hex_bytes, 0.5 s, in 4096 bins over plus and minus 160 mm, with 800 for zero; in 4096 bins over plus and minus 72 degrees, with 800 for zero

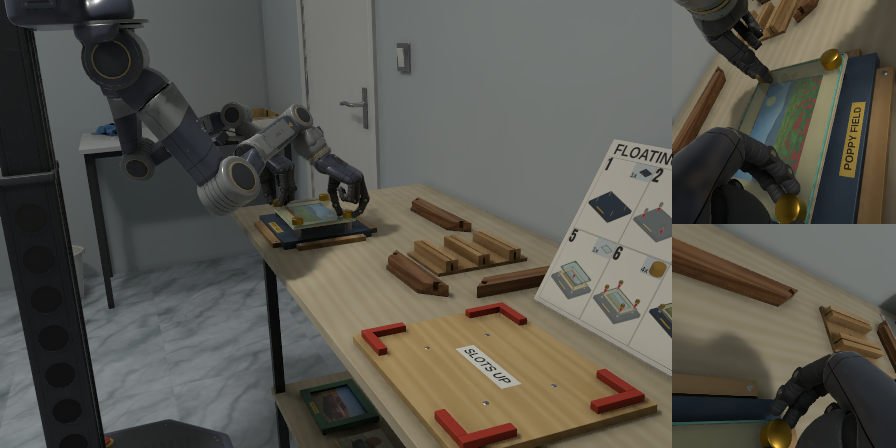R 10 402 1462, 0 100 -1, 98 0 -21, 24, tips 16 26 125, 24 67 125, 7 63 125, -10 40 66, -21 39 59. L -168 402 1593, 0 100 0, -87 0 49, 20, tips 15 -29 125, 24 -63 125, 6 -65 126, -10 -40 65, -22 -39 59. Base. Camera 463, -1 28 96, 100 5 0

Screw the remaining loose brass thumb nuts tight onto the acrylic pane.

8087F78038057FEA48F988499B075E7E77367CB7EE76C7B08027FF7BD80980C7C87FA80E80B7F2801ABDFA680C7347BA7FC87C7E18058727DD8017FF7BC8037F57C9800800800
